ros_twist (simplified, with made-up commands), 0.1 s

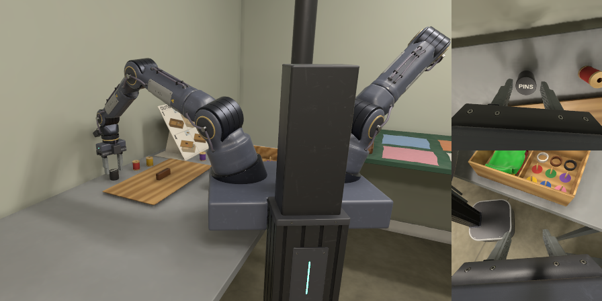R 426 -320 171, 0 59 -81, 100 0 0, 60. L 425 643 45, 0 0 -100, 77 -64 0, 52. Base. Camera -803 212 510, 95 -3 -30, -3 -100 1

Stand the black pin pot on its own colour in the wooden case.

right_twist: {linear: {x: 0.000, y: 0.000, z: 0.000}, angular: {x: 0.00, y: 0.00, z: 0.00}}
right_gripper: {position: 0.060}
left_twist: {linear: {x: 0.000, y: 0.001, z: -0.052}, angular: {x: 0.00, y: 0.00, z: 0.00}}
left_gripper: {position: 0.052}
cmd_vel: {linear: {x: 0.000, y: 0.000}, angular: {z: 0.00}}
